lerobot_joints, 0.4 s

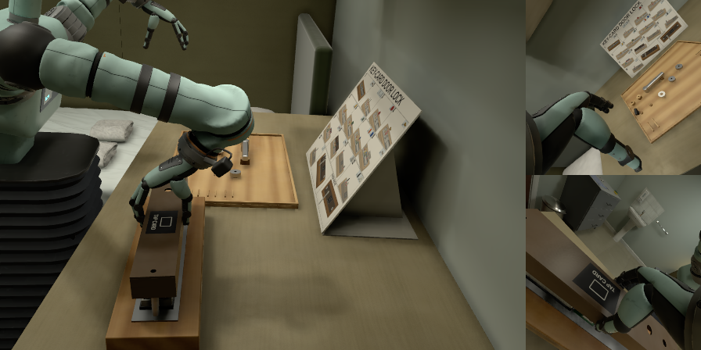R joints 110 90 -115 78 -116 140 -46, 417 -514 923, 0 -1 -100, -99 10 0, 51, tips 8 7 104, 20 70 105, 7 71 104. L joints 138 78 -82 139 126 -101 123, 383 130 1084, 0 0 -100, -100 0 0, 81, tips 13 10 103, 18 -89 104, 3 -90 105. Torso joints 168. Base. Camera 474 -1218 1327, 13 90 -41, 99 -12 5
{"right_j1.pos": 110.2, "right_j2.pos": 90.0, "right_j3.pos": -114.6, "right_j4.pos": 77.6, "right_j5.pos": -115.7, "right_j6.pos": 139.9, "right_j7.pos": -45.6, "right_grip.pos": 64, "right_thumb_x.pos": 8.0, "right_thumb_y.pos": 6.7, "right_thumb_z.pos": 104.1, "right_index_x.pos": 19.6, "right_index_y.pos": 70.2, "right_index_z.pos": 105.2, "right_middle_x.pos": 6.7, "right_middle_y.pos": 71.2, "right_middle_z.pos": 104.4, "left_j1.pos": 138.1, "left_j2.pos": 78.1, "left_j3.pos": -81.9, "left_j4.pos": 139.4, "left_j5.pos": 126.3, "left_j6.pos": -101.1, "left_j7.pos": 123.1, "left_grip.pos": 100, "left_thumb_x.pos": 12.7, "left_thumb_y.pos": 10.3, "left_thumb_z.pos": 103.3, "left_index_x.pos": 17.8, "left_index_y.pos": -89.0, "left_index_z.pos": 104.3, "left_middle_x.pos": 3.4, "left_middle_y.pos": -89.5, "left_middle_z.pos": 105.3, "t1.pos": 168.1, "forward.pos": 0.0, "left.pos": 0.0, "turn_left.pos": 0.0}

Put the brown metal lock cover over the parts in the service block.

{"right_j1.pos": 108.7, "right_j2.pos": 88.8, "right_j3.pos": -114.8, "right_j4.pos": 76.2, "right_j5.pos": -115.0, "right_j6.pos": 139.6, "right_j7.pos": -45.7, "right_grip.pos": 45, "right_thumb_x.pos": 13.6, "right_thumb_y.pos": 47.8, "right_thumb_z.pos": 92.6, "right_index_x.pos": 18.5, "right_index_y.pos": 51.1, "right_index_z.pos": 101.8, "right_middle_x.pos": 5.3, "right_middle_y.pos": 50.2, "right_middle_z.pos": 99.1, "left_j1.pos": 138.0, "left_j2.pos": 78.1, "left_j3.pos": -81.9, "left_j4.pos": 139.5, "left_j5.pos": 126.2, "left_j6.pos": -101.1, "left_j7.pos": 123.1, "left_grip.pos": 100, "left_thumb_x.pos": 12.7, "left_thumb_y.pos": 10.3, "left_thumb_z.pos": 103.3, "left_index_x.pos": 17.8, "left_index_y.pos": -89.0, "left_index_z.pos": 104.3, "left_middle_x.pos": 3.4, "left_middle_y.pos": -89.5, "left_middle_z.pos": 105.3, "t1.pos": 168.2, "forward.pos": 0.0, "left.pos": 0.1, "turn_left.pos": 0.0}
